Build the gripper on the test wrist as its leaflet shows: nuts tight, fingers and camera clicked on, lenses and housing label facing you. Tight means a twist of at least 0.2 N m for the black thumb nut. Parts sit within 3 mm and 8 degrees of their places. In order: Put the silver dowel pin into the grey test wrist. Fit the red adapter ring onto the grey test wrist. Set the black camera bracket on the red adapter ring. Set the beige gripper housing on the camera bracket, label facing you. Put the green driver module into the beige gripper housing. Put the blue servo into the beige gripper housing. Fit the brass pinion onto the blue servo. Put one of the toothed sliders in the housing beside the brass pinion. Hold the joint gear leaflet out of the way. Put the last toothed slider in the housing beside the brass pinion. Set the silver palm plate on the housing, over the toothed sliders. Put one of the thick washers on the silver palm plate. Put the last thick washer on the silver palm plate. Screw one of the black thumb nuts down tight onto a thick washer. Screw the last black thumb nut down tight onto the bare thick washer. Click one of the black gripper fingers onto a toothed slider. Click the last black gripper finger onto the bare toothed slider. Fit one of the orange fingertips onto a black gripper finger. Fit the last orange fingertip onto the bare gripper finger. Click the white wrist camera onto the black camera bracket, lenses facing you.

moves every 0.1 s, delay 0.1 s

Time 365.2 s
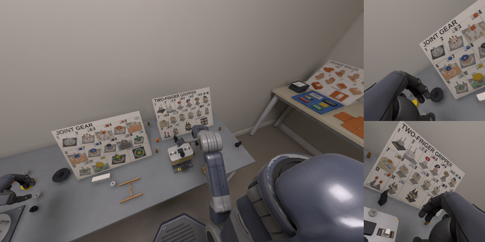C546 R519632346501598518492482598036t515522624i524572626m506572625r490540566l479539560e536633252 L365617281492598515549517415025t515473625i524433626m506433626r490459566l478461560e405611188 E480546

R522502508501497500500e548499512
R521499508501497501500e547496512
R521497508501498501500e545493512
R520495507500498501500e542490512
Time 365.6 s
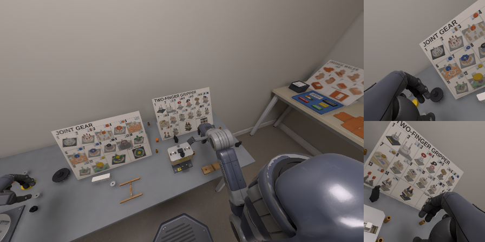C546 R528633350500598519488481597036t515522624i524572626m506572625r490540566l479539560e557633257 L365617281492598515549517415025t515473625i524433626m506433626r490459566l478461560e405611188 E480546

R519494506e540487511
R518493505500499500500e537486510
R517492504500498500500e533485509
R515492503e529485508
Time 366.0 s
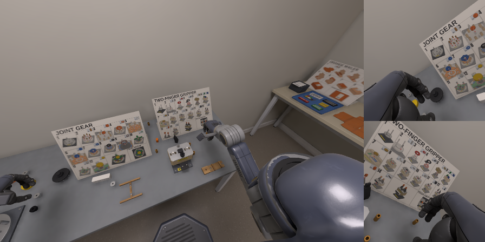C546 R536630353499598519485481597036t515522624i524572626m506572625r490540566l479539560e575628262 L365617281491598515549517415025t515473625i524433626m506433626r490459566l478461560e405611188 E480546

R513492503499499501500e526485507
R511492502e522485507
R509492501e518486505
R508493501e515489504
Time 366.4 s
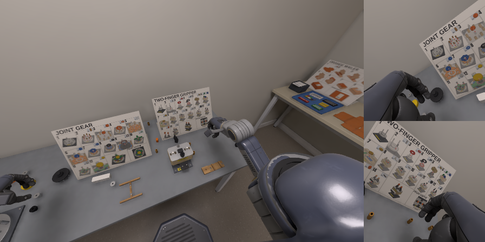C546 R542627354497598518484482597036t515522624i524572626m506572625r490540566l479539560e587621265 L365617281491598515549517415025t515473625i524433626m506433626r490459566l478461560e405611188 E480546

R506494501500499500500e511491504
R504496500e507494503
R502497500e504496501
R501499499e502498501
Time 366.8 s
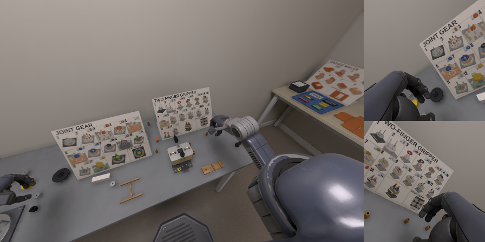C546 R544624355498598517483483597036t515522624i524572626m506572625r490540566l479539560e592617266 L365617281491598515549517415025t515473625i524433626m506433626r490459566l478461560e405611188 E480546

Re501500500
hold
hold
R509497499 L494505498500497500500t500507500i500493500m500493500e505507507
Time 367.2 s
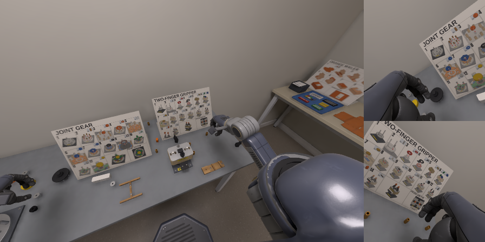C546 R545624355497598517483482597036t515522624i524572626m506572625r490540566l479539560e593616266 L365616281491598515549517415025t515473625i524433626m506433626r490459566l478461560e405611188 E480546

R520494499 L487513498499493499500e509515515
R532491500500500501500 L479521498498489498500e512522524
R540489500 L472527497497486498500e515524531
R542487500e506495489 L469530497497484498500e515522533
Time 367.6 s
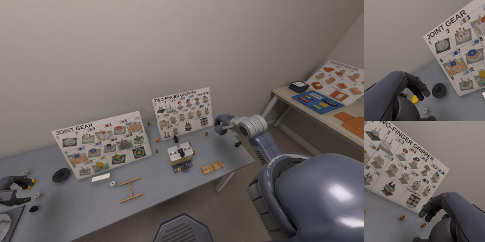C546 R553622355497598517483482597036t515522624i524572626m506572625r490540566l479539560e595614263 L359622280492599513558515420037t515479625i524427626m506427626r490459566l478461560e408617194 E480546

R540488499e495505495 L467532496497483498500e512517530
R531491499e490510500 L466534496497483498500e504509521
R520494499499501500500e491508503 L465534496497482498500e496501512
R509497498e495504503 L465533495498482498500
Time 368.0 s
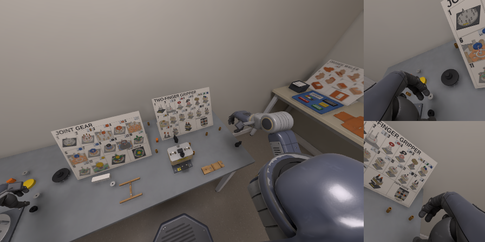C546 R569617355497598517483482597036t515522624i524572626m506572625r490540566l479539560e594615260 L344637279494600506577509436038t515480625i524426626m506426626r490459566l478461560e412624206 E480546

R503499499500500500500 L465532496498482498500
R501499499 L466532496498483497500
L468531497499485498500
L475531497499488499500
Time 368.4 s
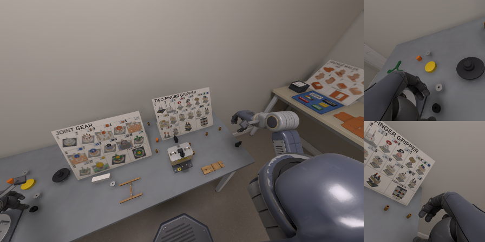C546 R572617355496599517483483597036t515522624i524572626m506572625r490540566l479539560e593616260 L330652277498600501591502458038t515480625i524426626m506426626r490459566l478461560e407622211 E480546

L484529498499491500500
L492523498
L497516499501498501500
L499508499
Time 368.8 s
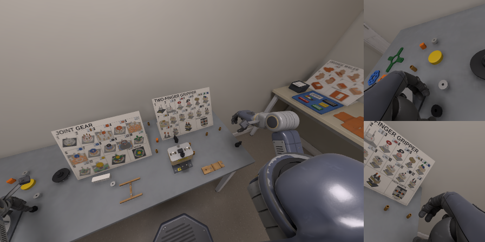C546 R572617355496599517484483597036t515522624i524572626m506572625r490540566l479539560e594616260 L322665276500600500596500471038t515480625i524426626m506426626r490459566l478461560e405621215 E480546

L500502500500500500500
hold
hold
L501502499500502500500
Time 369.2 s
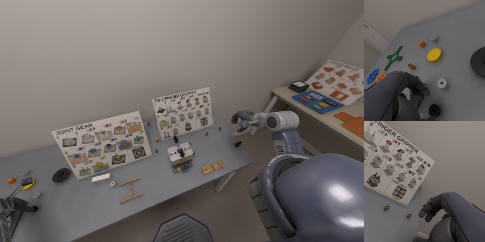C546 R572617355496599517484483597036t515522624i524572626m506572625r490540566l479539560e593616260 L322667276500600500596500471038t515480625i524426626m506426626r490459566l478461560e405621216 E480546

L501505498500505500500
L502506497500506500500e501500494
L502507498501507500500e501500494
L501508498501506500500e501500496
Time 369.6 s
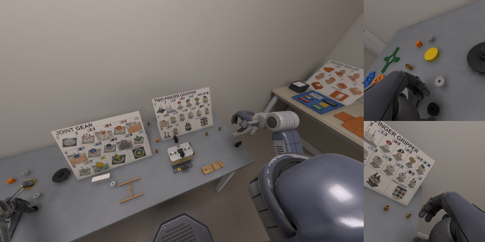C546 R572617355496599517484483597036t515522624i524572626m506572625r490540566l479539560e593616260 L322669276500600500594500466038t515480625i524426626m506426626r490459566l478461560e405621214 E480546

L502510499500504500500
L501510499
L501508499
L500504499
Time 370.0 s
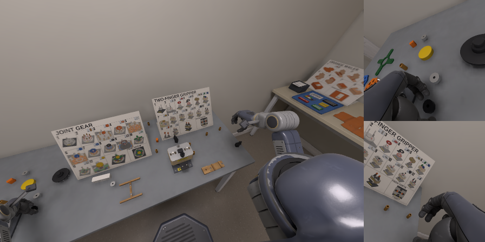C546 R572616355496599517484483597036t515522624i524572626m506572625r490540566l479539560e594616261 L322673276500600500592500460038t515480625i524426626m506426626r490459566l478461560e406622213 E480546

L500501499
hold
hold
Lt500493500i500507500m500506500
hold
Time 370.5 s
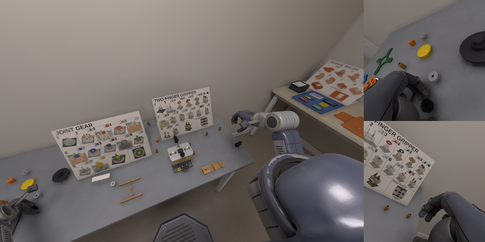C546 R572617355496599517484483597036t515522624i524572626m506572625r490540566l479539560e594616260 L322675276500600500592500460038t515480625i524427626m506426626r490459566l478461560e406622214 E480546

Li500507500m500506500
Lt500495500i500507500m500506500
Lt500495500i500507500m500506500
Lt500495500i500507500m500506500
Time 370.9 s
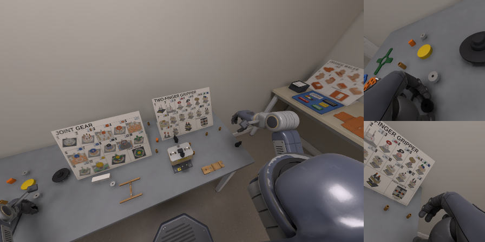C546 R572617355496599517484483597036t515522624i524572626m506572625r490540566l479539560e593616260 L322675276500600500592500460022t515472625i524436626m506435626r490459566l478461560e406622214 E480546

Lt500500499i500501499m500506499
Lt500494498i499504498m500502498
Lt501489497i499506498m500503498r500500498l501500498
Lt501486496r500500497
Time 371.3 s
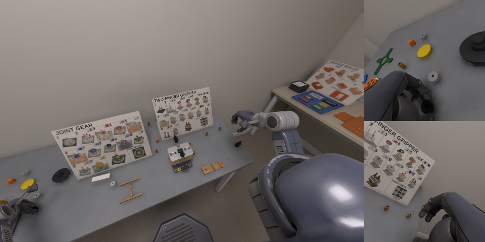C546 R572617355496599517484483597036t515522624i524572626m506572625r490540566l479539560e594616260 L322675276500600500592500460020t515472625i524438625m506438625r490459566l478461560e406622214 E480546

Lt501489498l501500497
Lt501491498r499500497
Lm499505498r499500497l500500498
Lt502490498l500500498
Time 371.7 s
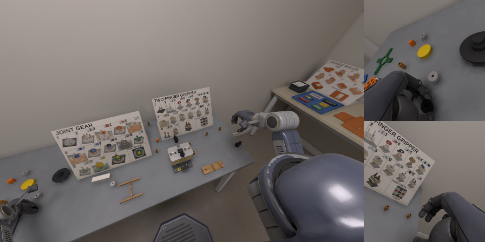C546 R572617355496599517484483597036t515522624i524572626m506572625r490540566l479539560e593616260 L322675276500600500592500460019t515471624i525438626m507437625r490459562l479461557e406622214 E480546

Lr500500497l500499498
L501496499l501499498
L501489499i498507498r500499497l501499498
L502480500t501489497l500499498
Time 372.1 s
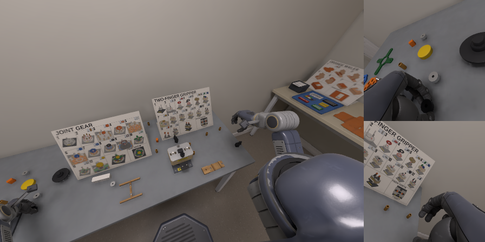C546 R572617355496599517484483597036t515522624i524572626m506572625r490540566l479539560e594616260 L323674276500600500592500460018t515471625i525438626m506437625r490459559l479460554e406622214 E480546

L505469501r500499498l500500498
L514464505500501500500r500499498l500499498
L526465510500502500500t501488497e505503497
L537473514500502500500t502487496i499508497m500505498r500499499l500499499e510506498
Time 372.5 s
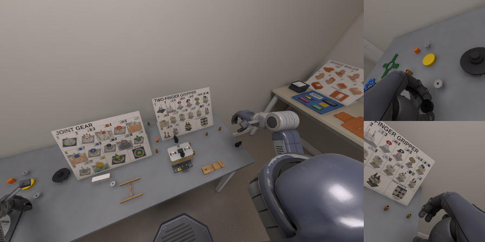C546 R572616355496599517484483597036t515522624i524572626m506572625r490540566l479539560e594616260 L327660277500600500591500459018t515471625i524438626m506437625r490458557l478459551e406622213 E480546

L544483517500502500500r500499499e516509502
L548490519500502499500e519511505
L549492520500502499500e519510506
L548493519500502500500e519509506
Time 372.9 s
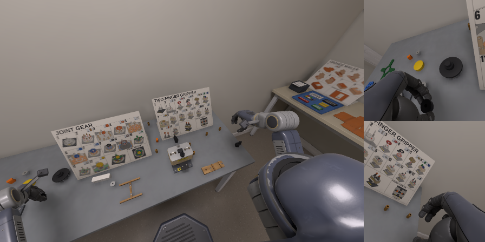C546 R572616355496599517484483597036t515522624i524572626m506572625r490540566l479539560e593616261 L346653285500600500590501456018t515471624i524438626m506437625r490457556l478458551e413626213 E480546

L548493519500502500500
L548493519500503499500
L548493519500503499500
L547493518
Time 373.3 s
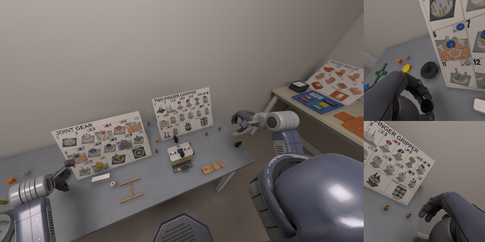C546 R572617355496599517484483597036t515522624i524572626m506572625r490540566l479539560e593616260 L367650294500600501588501453018t515471624i524438626m506437625r490457556l478458551e422630216 E480546

L547493518500502500500e504502507
L548493518500503500500
L547493518500502499500
L547493519500502499500
